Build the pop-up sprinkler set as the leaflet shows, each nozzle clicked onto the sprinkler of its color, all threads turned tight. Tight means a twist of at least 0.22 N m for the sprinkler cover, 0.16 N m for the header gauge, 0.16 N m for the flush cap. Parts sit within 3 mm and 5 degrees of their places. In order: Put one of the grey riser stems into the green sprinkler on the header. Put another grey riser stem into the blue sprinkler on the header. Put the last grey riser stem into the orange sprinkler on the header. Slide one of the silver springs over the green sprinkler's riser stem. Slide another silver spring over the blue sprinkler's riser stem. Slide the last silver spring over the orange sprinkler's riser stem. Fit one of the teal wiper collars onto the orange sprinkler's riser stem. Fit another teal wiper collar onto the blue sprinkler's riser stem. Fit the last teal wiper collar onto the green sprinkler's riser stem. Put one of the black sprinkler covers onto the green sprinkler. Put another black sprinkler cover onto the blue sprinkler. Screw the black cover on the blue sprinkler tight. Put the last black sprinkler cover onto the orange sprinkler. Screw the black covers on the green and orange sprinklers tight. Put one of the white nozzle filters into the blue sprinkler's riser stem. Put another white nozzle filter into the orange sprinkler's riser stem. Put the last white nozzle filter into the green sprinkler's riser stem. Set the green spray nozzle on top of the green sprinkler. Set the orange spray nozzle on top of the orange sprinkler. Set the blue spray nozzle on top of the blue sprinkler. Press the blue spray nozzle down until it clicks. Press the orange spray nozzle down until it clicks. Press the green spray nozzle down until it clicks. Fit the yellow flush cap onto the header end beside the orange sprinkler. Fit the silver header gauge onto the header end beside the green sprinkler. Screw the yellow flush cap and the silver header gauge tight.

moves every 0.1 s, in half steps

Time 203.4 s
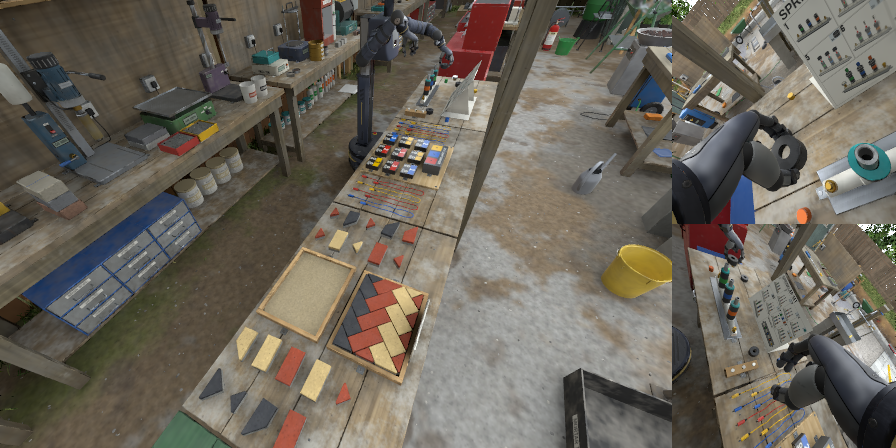C547 R606638737500600501595500532027t515526624i523568626m507568625r490540566l479539559e535646752 L709700879500600500408500540048t514485624i524422625m506423626r490458556l478458551e686657969

B499500515
R496502494 L499498493
hold
L499500497
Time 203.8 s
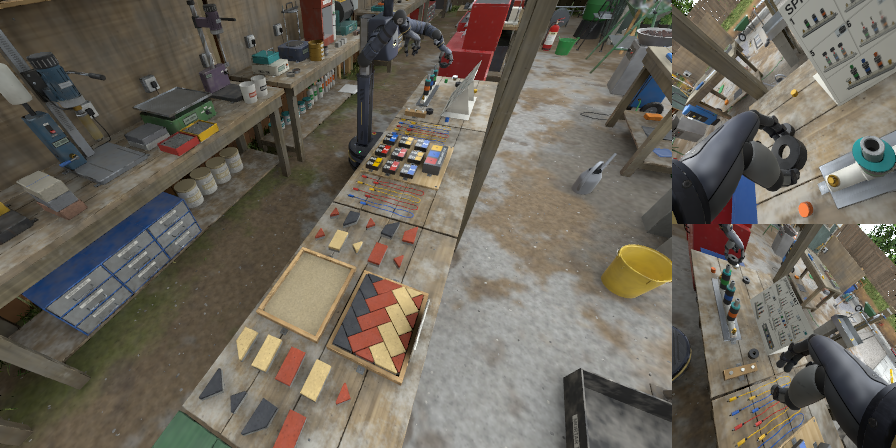C547 R607638736500600501594500533027t515526624i523568626m507568625r490540566l479539559e538646751 L708700880500600500408500539048t514485624i524422625m506423626r490458556l478458551e683657972

Lt502482497r500499500
hold
hold
hold
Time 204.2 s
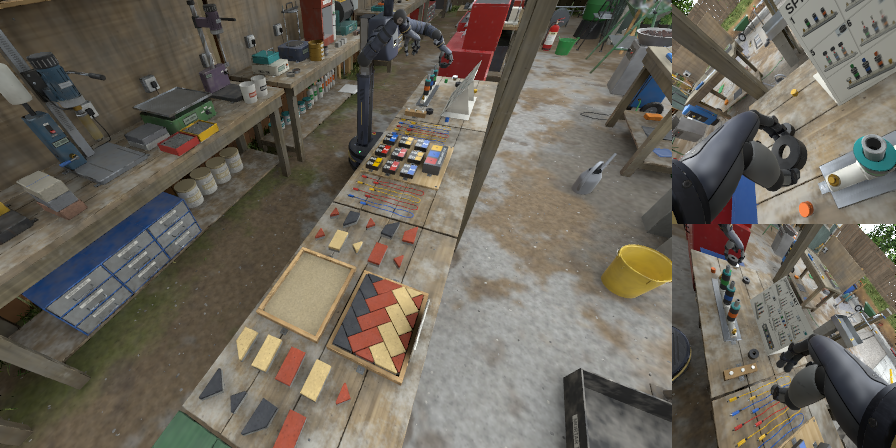C547 R607638737500600501594500533027t515526624i523568626m507568625r490540566l479539559e538646751 L708700881500600500408500539048t515485624i524422625m506423626r490457556l478458551e683657972

hold
hold
L495484496500496500500
L488466488500494500500
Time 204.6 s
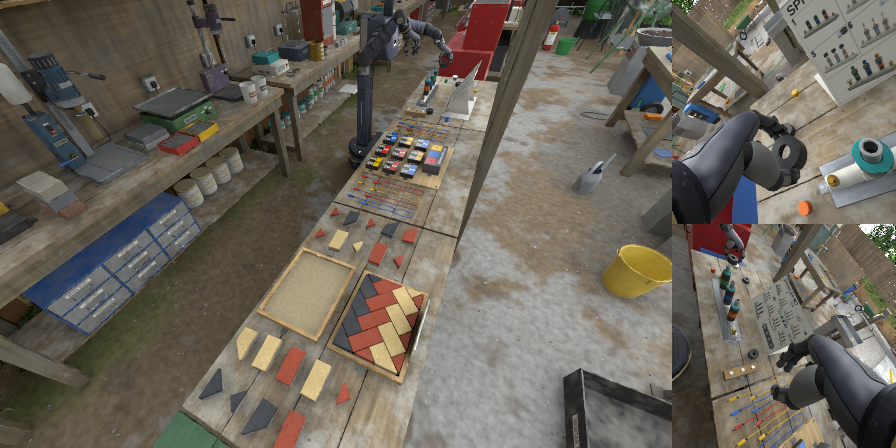C547 R607638737500600501594500533027t515526624i523568626m507568625r490540566l479539559e538646751 L708698880500600500407500537048t515485624i524422625m506423626r490457556l478458551e684657971

L474454471500490500500
L462450457500486500500
L455444449500486500500
L452444446502486501500e540486402
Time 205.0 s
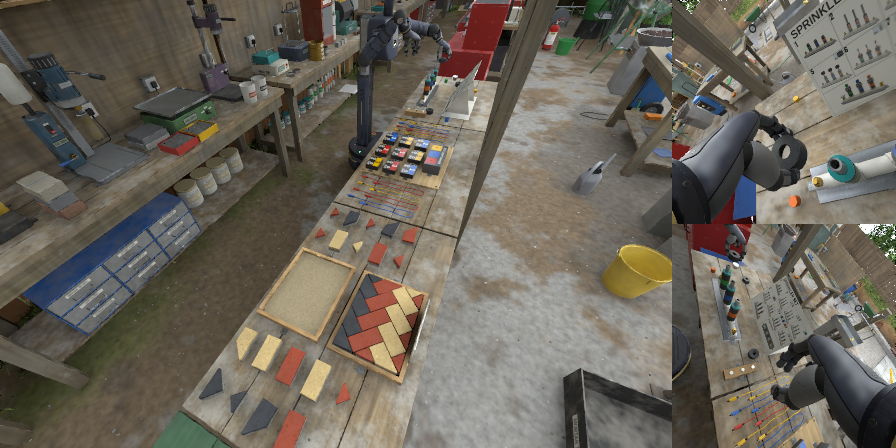C547 R607638737500600501594500533027t515526624i523568626m507568625r490540566l479539559e538646751 L699686870500600500404500528048t515485624i524422625m506423626r490457556l478458551e691657958

L452456450502486501500e536470406
L460470458500488500500e527462426
L474496471500490500500e517464453
L487518485502492501500e509478475
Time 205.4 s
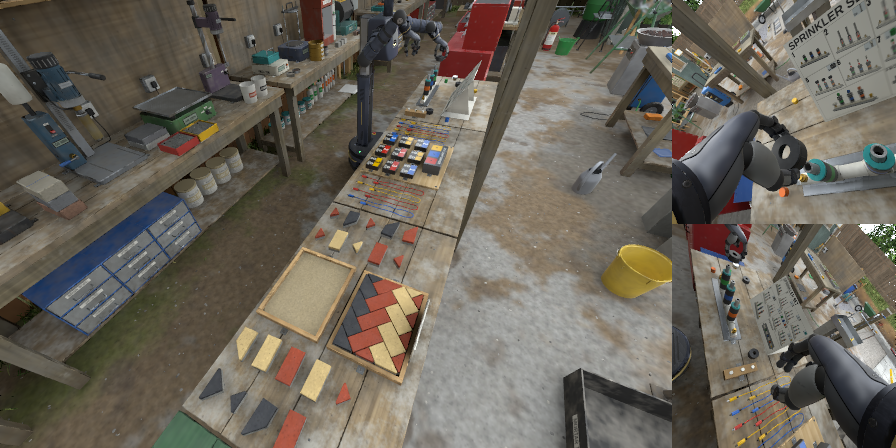C547 R607638737500600501594500533027t515526624i523568626m507568625r490540566l479539559e538646751 L692682862501600500402501519048t515485624i524422625m506423626r490457556l478458551e697650941

L494518495e504490491
L498506499499500502500
hold
hold
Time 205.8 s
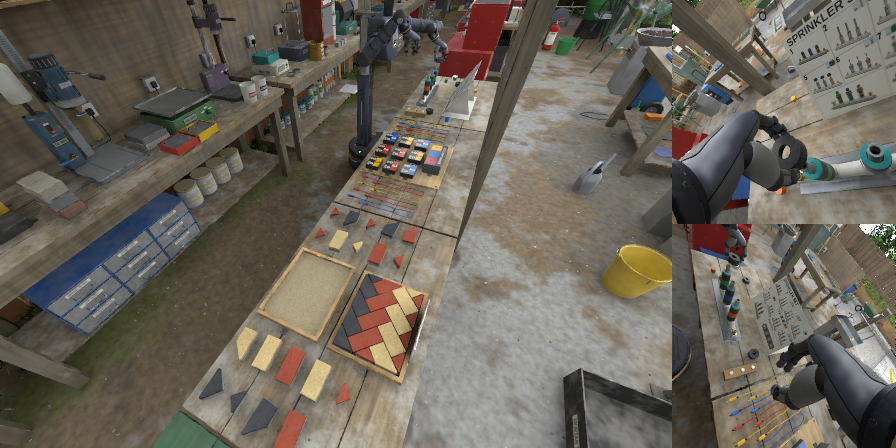C547 R607638737500600501594500533027t515526624i523568626m507568625r490540566l479539559e538646751 L691684862500600500402500519048t515485624i524422625m506423626r490457556l478458551e697649940

L488508501e501492498
L478514501e502484495
L478514501498500499500e502484495
L484514502t500482497e502488496
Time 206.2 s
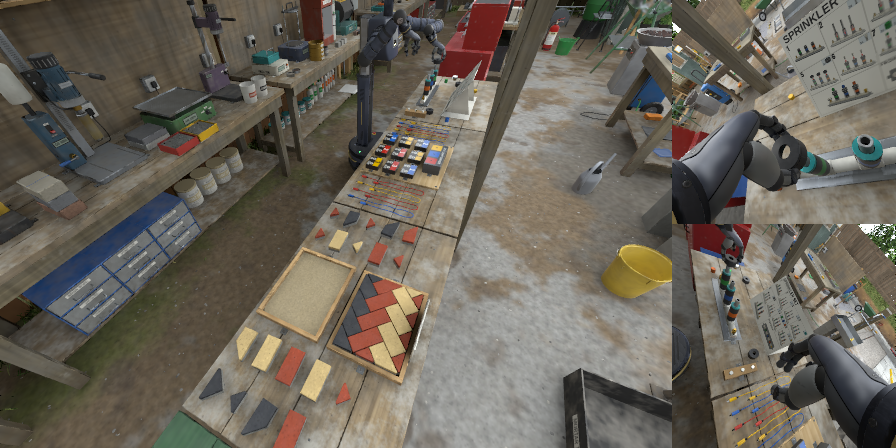C547 R607638737500600501594500533027t515526624i523568626m507568625r490540566l479539559e538646751 L687687862500600499402500519048t515485624i524422625m506423626r490457556l478458551e698646939

L493516501e501490498
L500514500e500492500
L502514501
L500518500
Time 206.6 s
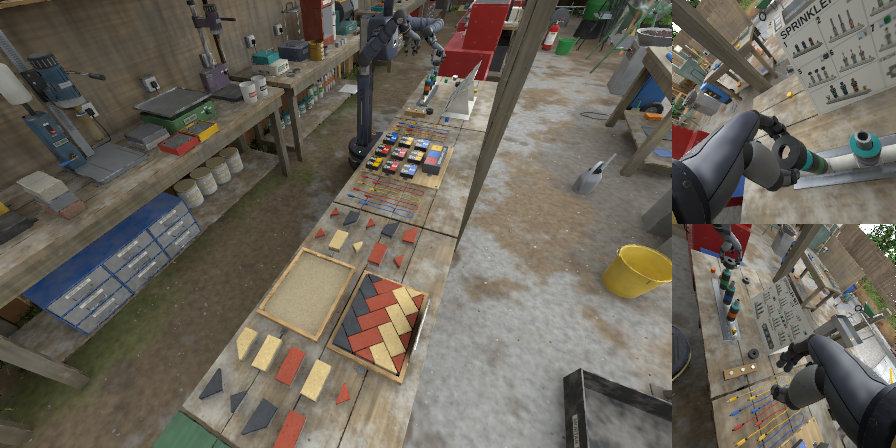C547 R607638737500600501594500533027t515526624i523568626m507568625r490540566l479539559e538646751 L687690862500600499402500519048t515485624i524422625m506423626r490457556l478458551e698645940

L498532499
L498544499
L500550500
L500548500
